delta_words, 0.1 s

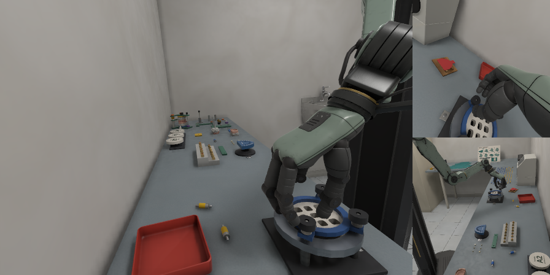R 147 206 276, 0 100 0, -100 0 -2, 33, tips 20 30 149, 31 82 150, 8 82 150, -13 49 79. Camera 317, -2 25 97, 100 8 0

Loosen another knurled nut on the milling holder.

R right 1 down 16 near 3 cw 2 close 2t500502500i500498500m500498500r500500500
